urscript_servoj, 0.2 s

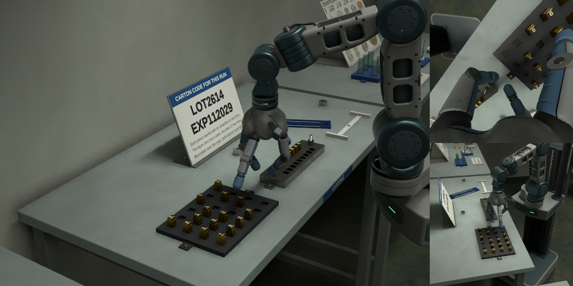R joints -41 56 -1 119 6 61 20, 472 12 987, -1 -5 -100, 77 -64 3, 21, tips 0 -20 157, 122 0 140, 0 20 158, -121 0 141. Torso joints 578. Base. Camera 706 1186 1604, -9 -90 -42, -99 11 -3
servoj([-0.7125, 0.9700, -0.0157, 2.0830, 0.1033, 1.0664, 0.3453])
rq_move(221)
set_thumb([0.000, -0.020, 0.157])
set_index([0.122, 0.000, 0.140])
set_middle([0.000, 0.020, 0.158])
set_ring([-0.121, 0.000, 0.141])
set_torso([0.578])
set_base([0.000, 0.000, 0.0000])

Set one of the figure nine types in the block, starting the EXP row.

servoj([-0.7616, 0.8962, 0.0586, 1.9973, 0.0512, 1.0802, 0.5139])
set_thumb([0.000, -0.020, 0.158])
set_index([0.123, 0.000, 0.139])
set_ring([-0.124, 0.000, 0.138])
set_base([0.000, 0.000, -0.0001])
